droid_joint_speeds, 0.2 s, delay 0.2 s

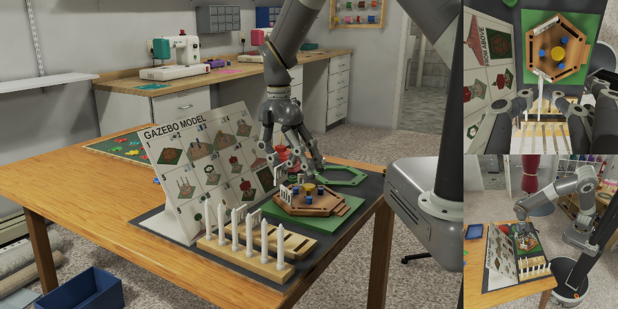R joints -85 36 -50 111 18 61 129, 409 344 157, -3 -3 -100, -63 -78 4, 2, tips 0 -14 176, 30 95 176, 0 11 178, -30 101 174. Torso joints 696. Base. Camera -574 468 527, 94 1 -33, -1 -100 -4

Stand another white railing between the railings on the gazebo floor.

[0.38, 0.27, 0.16, -0.22, 0.15, -0.02, -0.23, 1.00, 0.000, 0.000, 0.000, 0.000, 0.000, 0.000, 0.000, 0.000, 0.000, 0.000, 0.000, 0.000, 0.000, 0.000, 0.000, 0.00]
